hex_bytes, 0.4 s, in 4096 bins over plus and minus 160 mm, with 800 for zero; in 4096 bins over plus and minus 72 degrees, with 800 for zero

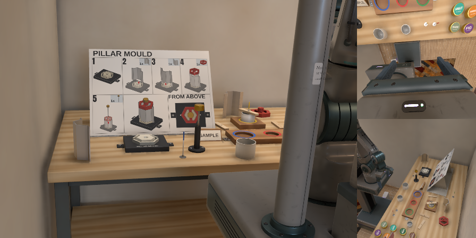R 425 150 1044, 0 100 0, 98 0 21, 110. Base. Camera 1239, 1 28 96, 100 -4 0

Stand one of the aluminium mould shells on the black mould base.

8008008008008008000008A08007FD
